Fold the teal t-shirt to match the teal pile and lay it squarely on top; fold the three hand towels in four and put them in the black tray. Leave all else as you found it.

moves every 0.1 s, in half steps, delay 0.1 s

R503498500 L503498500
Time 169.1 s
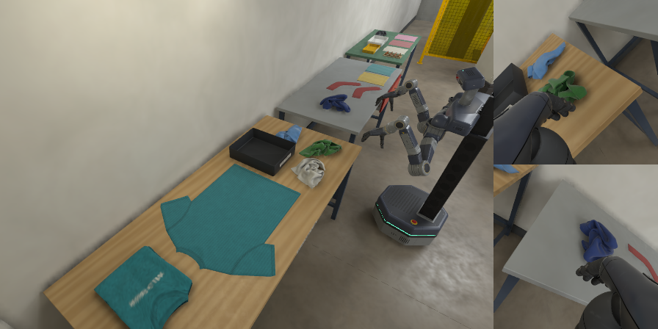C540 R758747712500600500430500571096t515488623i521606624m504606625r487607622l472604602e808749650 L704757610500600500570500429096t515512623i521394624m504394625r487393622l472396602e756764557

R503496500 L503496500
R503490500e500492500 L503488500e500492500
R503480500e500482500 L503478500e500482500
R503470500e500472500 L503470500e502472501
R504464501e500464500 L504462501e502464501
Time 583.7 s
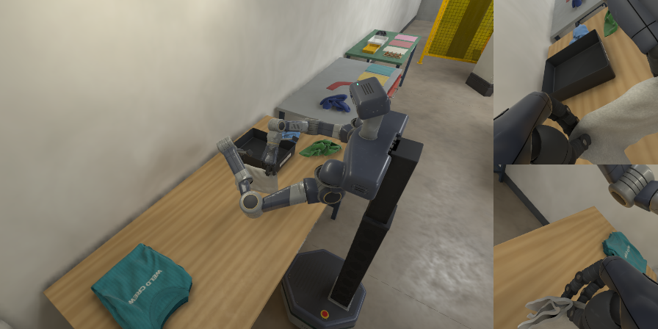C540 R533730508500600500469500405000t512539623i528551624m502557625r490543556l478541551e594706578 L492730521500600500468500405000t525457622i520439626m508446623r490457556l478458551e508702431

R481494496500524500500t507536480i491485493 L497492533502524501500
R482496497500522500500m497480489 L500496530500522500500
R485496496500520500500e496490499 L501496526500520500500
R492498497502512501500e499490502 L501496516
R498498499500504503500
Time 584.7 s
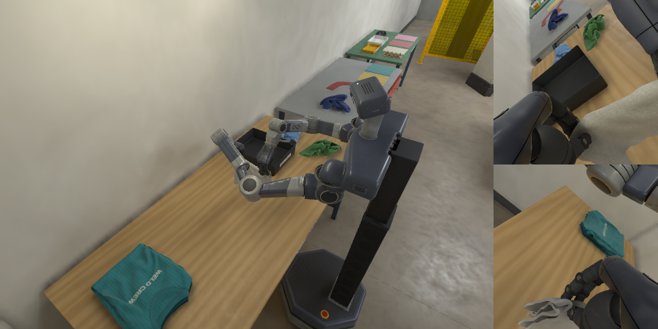C540 R526728507500600500444499417000t512540623i528550624m506558625r490543556l478541551e593703578 L490728531500600500444500417000t526456622i520439626m508447623r490457556l478458551e508697447

hold
hold
hold
B501499500
B503494500
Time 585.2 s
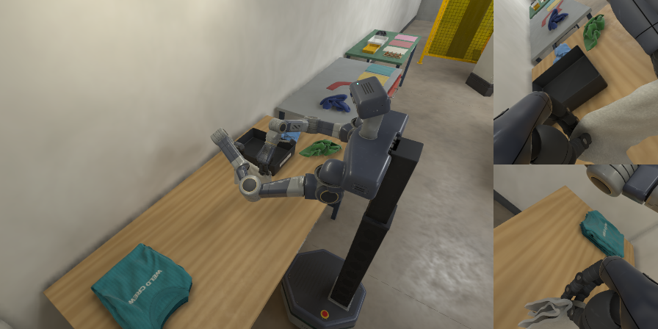C540 R526728507500600500444499417000t512540623i528550624m506558625r490543556l478541551e593703578 L490728531500600500444500417000t526456622i520439626m508447623r490457556l478458551e508697447

B507485500
B512475500
B516466499
B520458499
B523452499
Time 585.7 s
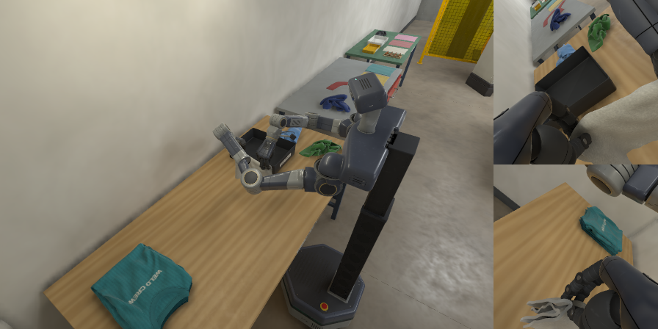C540 R528728521500600500444500417000t512540623i528550624m506558625r490543556l478541551e595704590 L492728545500600500444500417000t526456622i520439626m508447623r490457556l478458551e510697459

B526447499
B527444499
B528442499
B528441499
B528442499
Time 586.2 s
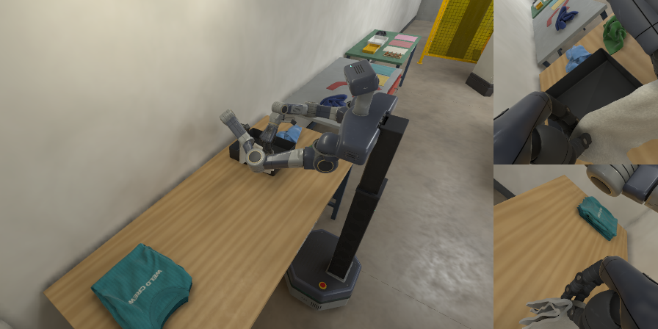C540 R533728555500600500443500418000t512540623i528550624m506558625r490543556l478541551e600703622 L497728579500600500444500417000t526456622i520439626m508447623r490457556l478458551e514697491

B527445499
B525449499
B522455499
B518462500
B514470500
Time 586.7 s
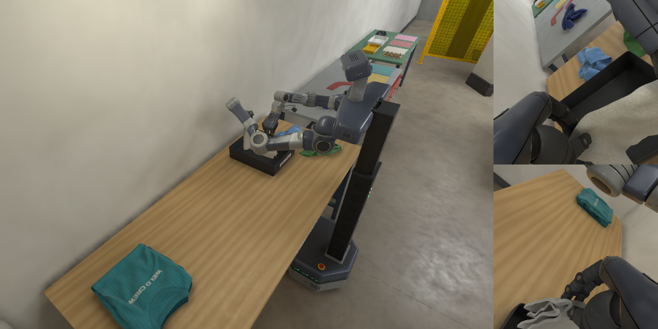C540 R538728587499600499443499418000t512540623i528550624m506558625r490543556l478541551e605703655 L503728612500600499444500417000t526456622i520439626m508447623r490457556l478458551e519697524

B510478500
B506487499
hold
hold
hold
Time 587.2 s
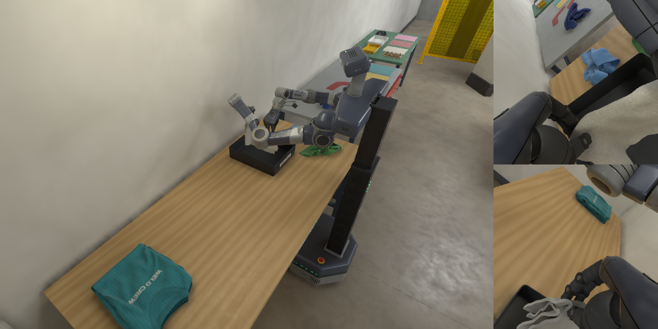C540 R540728596499600499443499418000t512540623i528550624m506558625r490543556l478541551e607703666 L504728621500600500443500418000t526456622i520439626m508447623r490457556l478458551e521697535

hold
hold
hold
hold
hold
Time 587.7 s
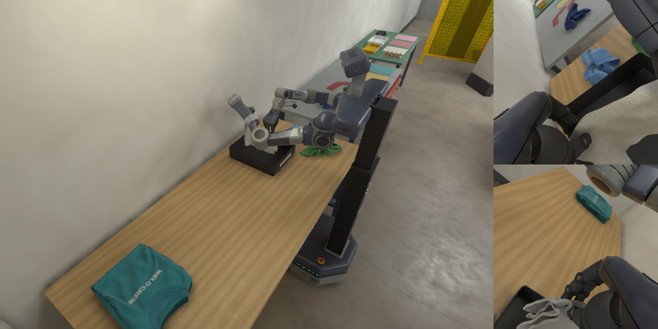C540 R539728595500600500443499418000t512540623i528550624m506558625r490543556l478541551e607703666 L504728620500600500443500417000t526456622i520439626m508447623r490457556l478458551e521697535

hold
hold
hold
hold
hold
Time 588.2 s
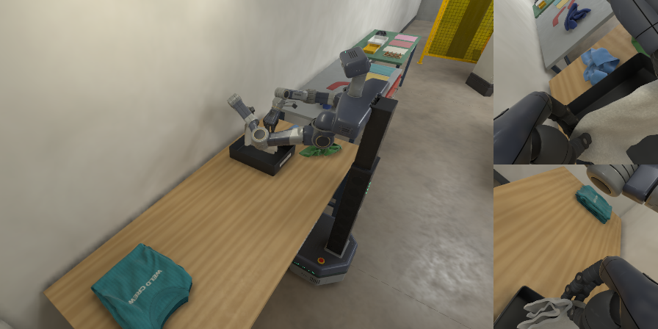C540 R539728595500600500443499418000t512540623i528550624m506558625r490543556l478541551e607703666 L504728620500600500444500417000t526456622i520439626m508447623r490457556l478458551e521697535

hold
hold
hold
hold
hold
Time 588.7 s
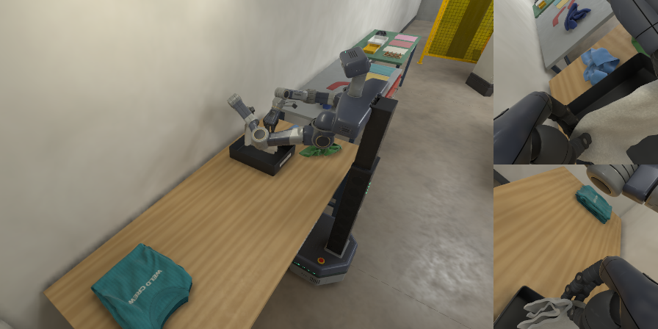C540 R539728595500600500443499418000t512540623i528550624m506558625r490543556l478541551e607703666 L504728620500600500444500417000t526456622i520439626m508447623r490457556l478458551e521697535

R503504500 L503504500
R503518500e500520500 L503518500e501518506
R503534500e500536500 L503534500e501536506
R503544500e500544500 L503544500e501544506
R502544501e500544500 L503544500e502542504
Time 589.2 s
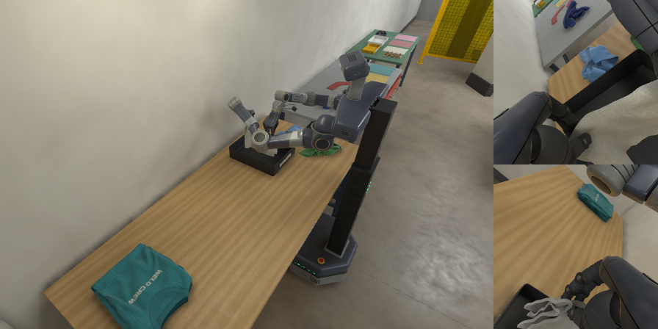C540 R540734595500600500443499418000t512540623i528550624m506558625r490543556l478541551e607708666 L504734620500600500444500417000t526456622i520439626m508447623r490457556l478458551e521701535

R503538500e498540499 L503536500e499538504
R503522500e496530499 L503522500e499526504
hold
hold
hold
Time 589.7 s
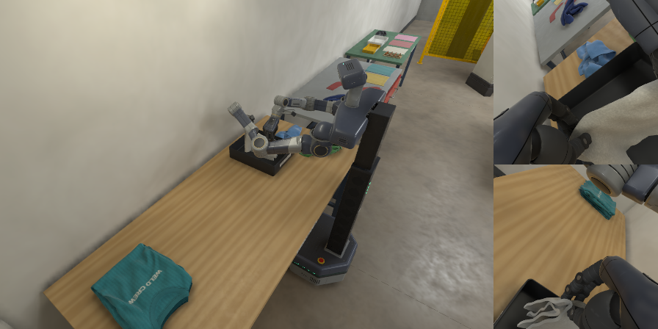C540 R539741596500600500443499418000t512540623i528550624m506558625r490543556l478541551e607716666 L504741620500600500444500417000t526456622i520439626m508447623r490457556l478458551e521710535

hold
hold
hold
hold
R503514500494500505500 L504512501494500505500
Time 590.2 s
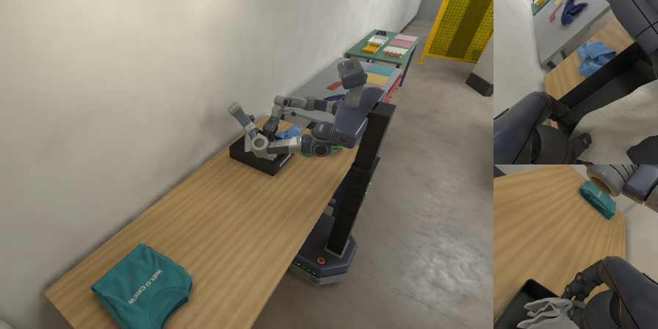C540 R539741596500600500443500418000t512540623i528550624m506558625r490543556l478541551e607716666 L504741620500600500444500417000t526456622i520439626m508447623r490457556l478458551e521710535

R504528501486500509500 L504526501484500511500
R506534505480498513500 L505530504480500513500
R505536506479498514500 L504532505479500514500
R506536505479500514500 L505534504478500516500t495469482
R506536505479500514500 L503534502480498517500
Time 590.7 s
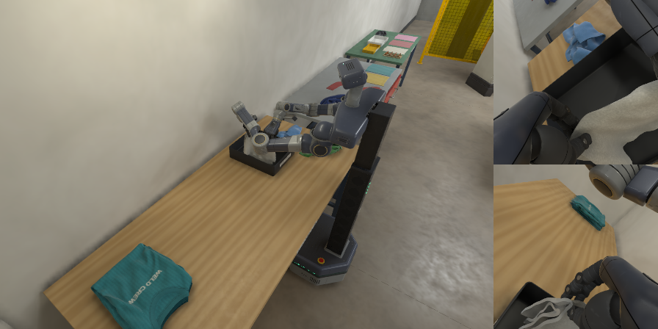C540 R539749596490598485445481419000t512540623i528550624m506558625r490543556l478541551e615729667 L504749621490598484444481419000t526457622i520439626m508447623r490457556l478458551e521708540

R510536507480498513500 L506536505482498514500
R512536514486498509500e547544491 L512536511487500510500
R517534523491500506500 L519534522491500506500t495468482
R523532530494500505500 L524532531494500505500
R525530534 L526528535
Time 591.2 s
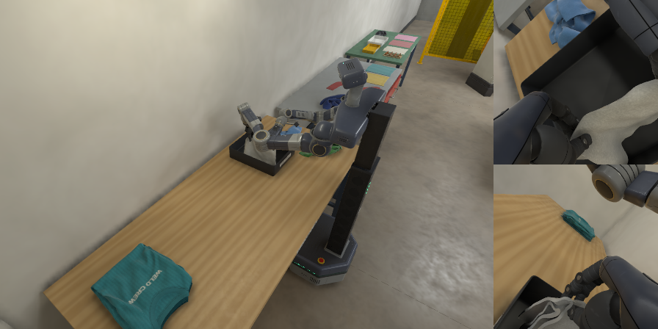C540 R542759600480594471447465422000t512541623i528551624m506558626r490543556l478541551e630743665 L506759624481594471448465422000t526457622i520439626m507447623r490457556l478458551e524708547

R525526534500500500500 L526524535500500500500
R526524532502500497500 L525524534504500498500i499524490
R526524535506500495500 L525522534507500498500e512506524
R525524534509500494500 L523522533508500496500t494467481m497513493
R523524533509500494500e519492512 L524524531509500494500t490466481
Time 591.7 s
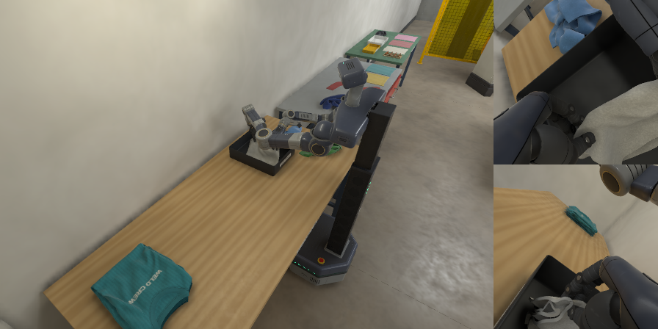C540 R549766610482595473447467422000t512541623i528551624m506558626r490543556l478541551e640749663 L513766634481594473447467422000t532458622i530440626m507453620r490457556l478458551e527711555

R523526530512500491500e512490514 L524526528512500491500t489465481i490523491m498506497
R521528528516500489500e506490512 L522528527514500491500
R517530523516498489500e503490510 L517530523517500490500i491524490
R516530522514500491500e501490508 L516532519514500491500t492465480i494526489m499505498
R514532518514500491500 L515530516514500491500
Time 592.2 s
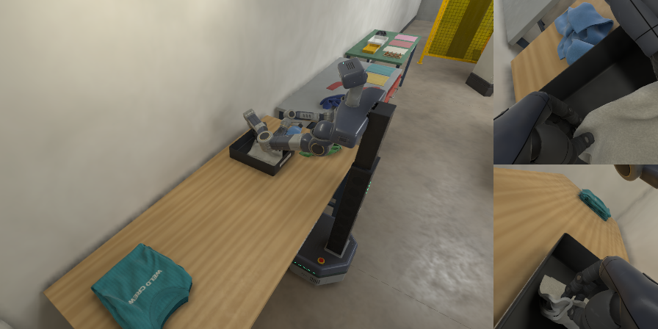C540 R554774617489598483445480419000t512541623i528551624m506558626r490543556l478541551e644747666 L518774642489598483445480419000t530457622i526440627m506456619r490457556l478458551e530717558

R514530515513500492500 L515530516514500491500m499506497
R510530513513500492500 L510530513513500492500t492465480
R509530512512500491500 L510530510513500492500
R508528509510500493500 L508528509510500493500
R508524506509500494500 L508524506509500494500m499506496
